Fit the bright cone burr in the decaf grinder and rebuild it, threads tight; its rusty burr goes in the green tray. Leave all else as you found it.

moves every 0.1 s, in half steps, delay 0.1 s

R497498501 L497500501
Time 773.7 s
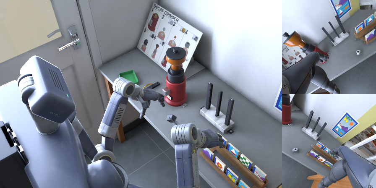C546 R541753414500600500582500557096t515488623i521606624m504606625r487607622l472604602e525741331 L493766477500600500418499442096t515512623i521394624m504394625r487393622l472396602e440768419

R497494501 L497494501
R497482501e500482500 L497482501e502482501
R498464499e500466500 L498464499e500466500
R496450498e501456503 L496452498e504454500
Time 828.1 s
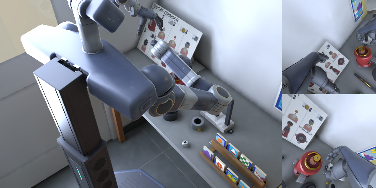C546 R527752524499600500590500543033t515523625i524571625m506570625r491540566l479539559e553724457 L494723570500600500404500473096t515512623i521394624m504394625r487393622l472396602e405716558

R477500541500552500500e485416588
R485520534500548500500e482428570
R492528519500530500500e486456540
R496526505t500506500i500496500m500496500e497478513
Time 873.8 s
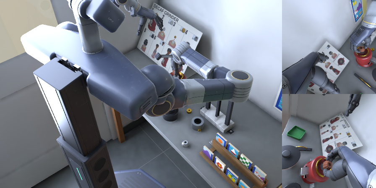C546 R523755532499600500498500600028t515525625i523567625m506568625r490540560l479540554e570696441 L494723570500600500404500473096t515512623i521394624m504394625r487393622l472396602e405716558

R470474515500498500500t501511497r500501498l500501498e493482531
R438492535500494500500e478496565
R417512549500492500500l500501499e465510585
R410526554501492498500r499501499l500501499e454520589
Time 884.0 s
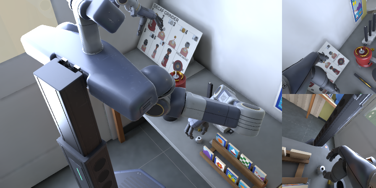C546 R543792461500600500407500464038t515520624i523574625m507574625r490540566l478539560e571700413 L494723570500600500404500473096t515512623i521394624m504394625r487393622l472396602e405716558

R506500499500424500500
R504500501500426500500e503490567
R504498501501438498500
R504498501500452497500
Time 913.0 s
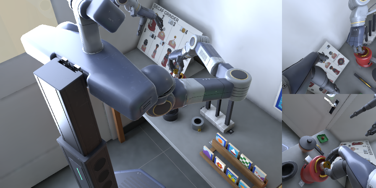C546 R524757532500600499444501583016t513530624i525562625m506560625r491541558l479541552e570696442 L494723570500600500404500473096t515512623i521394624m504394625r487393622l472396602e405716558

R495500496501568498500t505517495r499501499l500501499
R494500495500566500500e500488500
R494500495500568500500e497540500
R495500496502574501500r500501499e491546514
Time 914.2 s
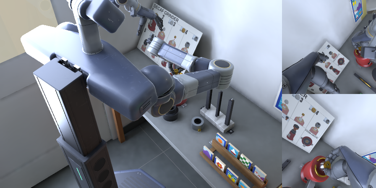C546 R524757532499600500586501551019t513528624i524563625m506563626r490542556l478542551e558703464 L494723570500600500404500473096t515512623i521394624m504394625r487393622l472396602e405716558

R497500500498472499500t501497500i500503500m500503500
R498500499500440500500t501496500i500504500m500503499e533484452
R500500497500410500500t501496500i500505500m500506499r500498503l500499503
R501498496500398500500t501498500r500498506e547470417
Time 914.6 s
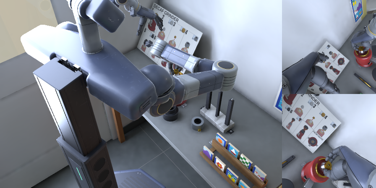C546 R523758532499600499558501581027t513525624i524567625m506567625r490542557l478541552e564701455 L494723570500600500404500473096t515512623i521394624m504394625r487393622l472396602e405716558

R501498496500396500500m500503500r500500505
R501500496500408500500t501500500r500500503l501498503e526454446
R500500497502422501500r500500502l501498503
R500498500502430501500r500500502l501499503
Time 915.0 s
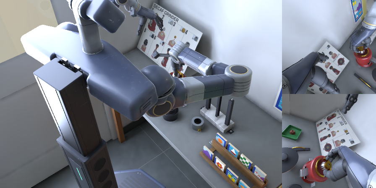C546 R523758532500600499494501600030t514524624i524569625m506570625r490541563l479539556e570692443 L494723570500600500404500473096t515512623i521394624m504394625r487393622l472396602e405716558

R501498498502432501500i499500500r500500502l500500502
R503498500502434501500r500500502l500500502
R501498498500436500500r500500502
R498498499500430500500l500500501
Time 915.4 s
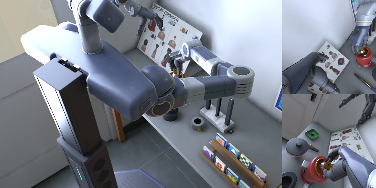C546 R524757532500600499442501581031t515524624i523569625m506570625r490541566l479539559e570695441 L494723570500600500404500473096t515512623i521394624m504394625r487393622l472396602e405716558

R498498499500418500500e478572531
R498500499500408500500
R498502496500400500500
R498500499500394500500e456494593
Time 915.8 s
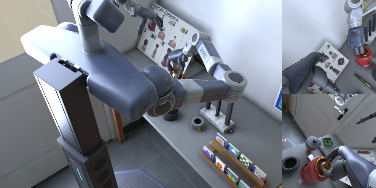C546 R524758532500600499403500525030t515524624i523569625m506570625r490541566l478539559e565705452 L494723570500600500404500473096t515512623i521394624m504394625r487393622l472396602e405716558

R497500497500392500500
R498498499500392500500t500505500i500496500m500496500e437466603
R500498497501392498500i500495500
R501496498500398497500t500505500i500495500m500495500e423466589
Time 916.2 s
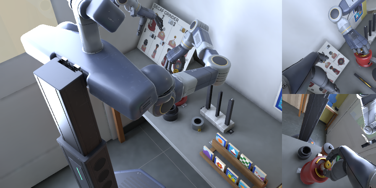C546 R523758532499600500415499448023t515527625i523565625m506566625r490541566l478539559e552700472 L494723570500600500404500473096t515512623i521394624m504394625r487393622l472396602e405716558

R500498497500436497500t501500500i500495500m500495500
R500496497500476497500i500495500m500495500
Ri500499500m500495500
Rm500495500
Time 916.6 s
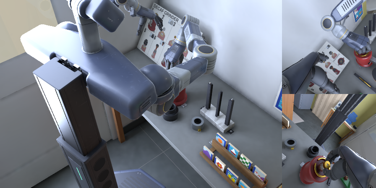C546 R523757532500600500427500432021t515526625i524563626m506561625r490541566l478539559e546697479 L494723570500600500404500473096t515512623i521394624m504394625r487393622l472396602e405716558

Rm500495500
R501500498t500507499i500495499m500498499
R501500498501526498500t501513497i499492498m500496497r500500497l501501498
R501500498501570498500t501517495i499490497m500493496
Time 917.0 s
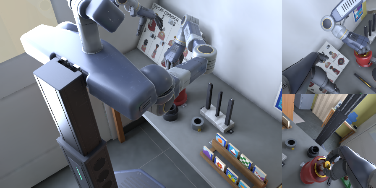C546 R523757532501600500422500438018t515528625i524562626m506560625r490541565l479539559e547698477 L494723570500600500404500473096t515512623i521394624m504394625r487393622l472396602e405716558

R503500497502600501500t501513496i498492497m500494497r500500497l501501497e571522419
R503500497502610501500t501511497r500500497
R501500496500612500500t502512497l500500498e563518399
R501498496500612500500t503514497i499491498m499493497r500500497l500500498
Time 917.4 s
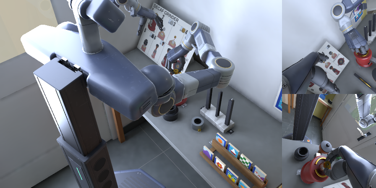C546 R523758532501600499402501522017t514529624i524562625m507560625r490541561l479540555e562702458 L494723570500600500404500473096t515512623i521394624m504394625r487393622l472396602e405716558

R501498496502604501500t503515496l500500498e542500410
R498498496503592500500r500501497l500501498e532478428
R498498496501584498500i498491497l500501498e524454455
R498500496500578500500
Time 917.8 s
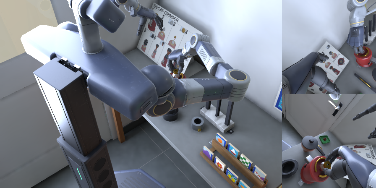C546 R524757532500600499433501574017t514529624i524561626m506560625r490542558l479541553e569698443 L494723570500600500404500473096t515512623i521394624m504394625r487393622l472396602e405716558

R498500496500572500500t504515496m500492497r500501498l500501498
R497500495500568500500e504476495
R497500495501566498500e499496504
R495500496501568498500
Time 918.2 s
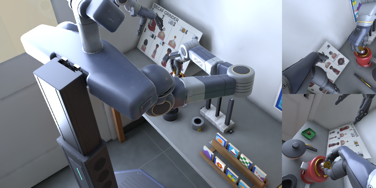C546 R524757532499600499479501598017t514529624i524561626m506560625r490542556l478542551e571692441 L494724570500600500404500473096t515512623i521394624m504394625r487393622l472396602e405716558

R495500496500572500500
R495498496500578500500
R494498498500592497500t505515495r499501499e473528565
R494498498500602497500e458526587
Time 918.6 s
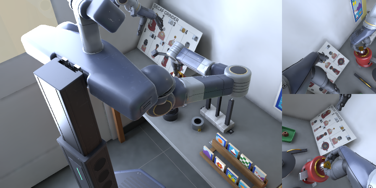C546 R524757532499600500547501588017t514529624i524561626m506560625r490543556l478542551e567697449 L494723570500600500404500473096t515512623i521394624m504394625r487393622l472396602e405716558

R496498499500608497500e448522597
R496498499500594497500t503509498i499495498m500495498
R493498499500556497500t500502500i500499500m500499500
R494498501498516499500t500499500i500501500m500502500
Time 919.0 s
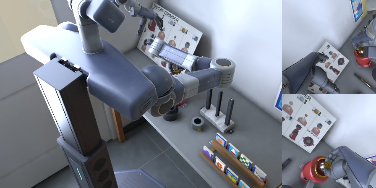C546 R524758532499600501586500552018t514528624i524561626m506561626r490543556l478542551e558702464 L494723570500600500404500473096t515512623i521394624m504394625r487393622l472396602e405716558

R496498499498488499500t500498500i500503500m500502500
R497500497498460499500t500497500i500504500m500503500e521486474
R498500499500426500500t500495500i500508500m500507499r500499502l500499501
R500500497500402500500t501498500i500506500r501497503e548476418
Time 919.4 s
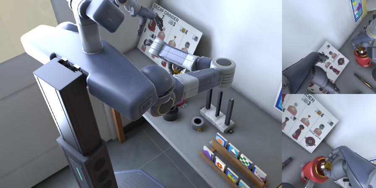C546 R523758532499600500567501574026t513525624i524566626m506566626r490543556l478542551e563699458 L494724570500600500404500473096t515512623i521394624m504394625r487393622l472396602e405716558

R501498496500396500500r500498506l501498505
R501498496500400500500i499500500m500501500l501499504e533460431
R501500496500414500500t501500500r500500503e521452455
R501498498500428500500r500500502l501499503
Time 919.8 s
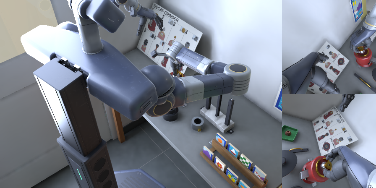C546 R523758532500600499501501600030t514524624i523569626m506570625r490541562l479540555e570691444 L494723570500600500404500473096t515512623i521394624m504394625r487393622l472396602e405716558

R501498498502434501500r500500502
R501498498502436501500r500500502l500499502
R503498500500436500500r500500502l500500502
R500500500500434500500r500500502
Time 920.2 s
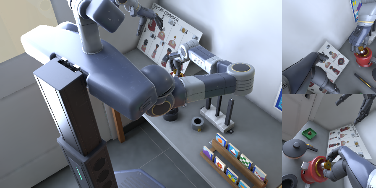C546 R524757532500600499449501586030t515524624i523569626m506570625r490540565l479539559e571691441 L494723570500600500404500473096t515512623i521394624m504394625r487393622l472396602e405716558

R498500499502426501500e486568517
R498500496500416500500
R498500496500406500500
R498500499500398500500
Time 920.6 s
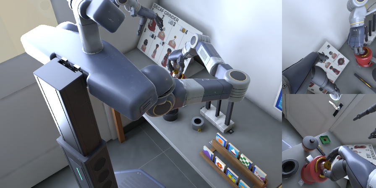C546 R524758532500600499408500538030t515524624i523569626m506570625r490540566l479539559e567702448 L494723570500600500404500473096t515512623i521394624m504394625r487393622l472396602e405716558

R498500499500392500500e452494598
R498498499500390500500
R498498499501392498500t500504500i500494499m500496500
R498498499500392497500e422472596
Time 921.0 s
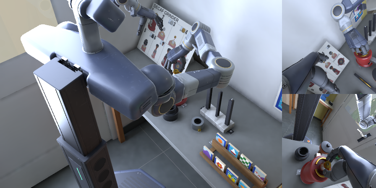C546 R523758532499600500405499469028t515525624i523568626m506569625r490541566l479539559e555701469 L494723570500600500404500473096t515512623i521394624m504394625r487393622l472396602e405716558

R500498497500408497500t500504500i500495500m500495500
R500496497500450497500t500504500i500496500m500495500
R501498496500484497500t500499500i500501500m500495500
Rm500495500
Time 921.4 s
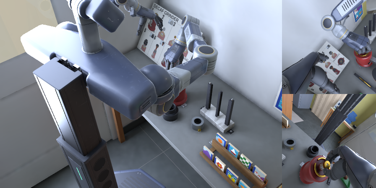C546 R523757532500600500426500432021t515527625i523564625m506562625r490541566l479539559e546698479 L494723570500600500404500473096t515512623i521394624m504394625r487393622l472396602e405716558

Rm500495500
Rt500502500m501500500
Rt500507499i500497500m500498499r500500499
R503500497t501509498i500496499m500498498r500500497l500500497
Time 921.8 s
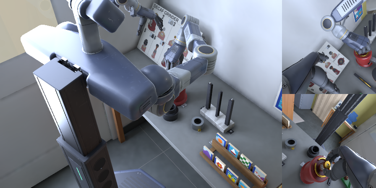C546 R523757532500600500427500432020t515527624i523564625m507561626r490541566l479539559e546697479 L494723570500600500404500473096t515512623i521394624m504394625r487393622l472396602e405716558

Ri500496499m499496498l501500497
Rt501508498i500496499m500495498r500500497
R502500494t501509498i499495499m500494498r500500497l501501497
Rt501510498m500494498
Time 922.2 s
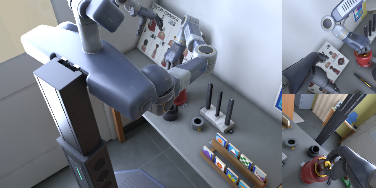C546 R523758532500600500427500432018t515529624i524563625m506560625r490540562l479539556e546698479 L494723570500600500404500473096t515512623i521394624m504394625r487393622l472396602e405716558

R501500496500504500500t501513497i499494499m500493498r500500497l500500498
R503500497500538500500t501515496i499494498m499492497r500501497l500500498
R503500497500580500500t502515496i499493498e556512440
R502500494500604500500r500501498l500501498
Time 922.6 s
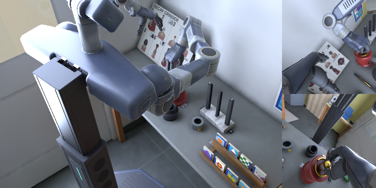C546 R523758532501600500410500456017t514529624i524563625m506560625r490541558l479540553e552699473 L494723570500600500404500473096t515512623i521394624m504394625r487393622l472396602e405716558

R502500494500612500500r500501498
R501500496502614501500e561520395
R501500496503612500500
R499500494502602501500r499501499l500501499e538496415
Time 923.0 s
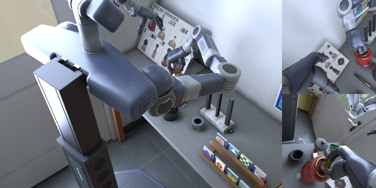C546 R524758532501600499407501537017t514530624i524563625m505560625r490542557l479540552e565703451 L494723570500600500404500473096t515512623i521394624m504394625r487393622l472396602e405716558

R498500496502590501500e529470439
R498500496500584500500
R498500496500576500500e514444480
R497500495500570500500e508456491
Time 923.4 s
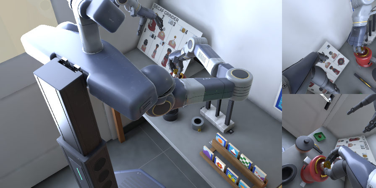C546 R524758532500600499447501585017t514529624i524562625m505560625r490543556l478541551e570694441 L494723570500600500404500473096t515512623i521394624m504394625r487393622l472396602e405716558

R497500495500568500500e503484497
R497500495500568500500
R497500495500568500500
R495500496501570498500
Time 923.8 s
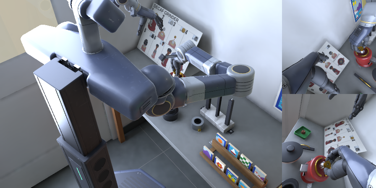C546 R524758532499600499495501600017t514530624i524563625m505560625r490543556l478541551e570692442 L494723570500600500404500473096t515512623i521394624m504394625r487393622l472396602e405716558

R495500496501580498500
R496500499500594500500e472530567
R496500499500604500500
R496498499501610498500e443532596
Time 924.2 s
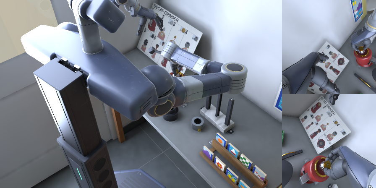C546 R524758532499600500566501575017t514530624i524563625m505560625r490543556l478541551e565698454 L494723570500600500404500473096t515512623i521394624m504394625r487393622l472396602e405716558

R496498499500588497500t502507498i499496499m500496498
R496498499500548497500t500501500i500501500m500499500
R498498499500510500500t500499500i500502500m500501500
R498500499500484500500t501498500i500503500m500502500e510488490
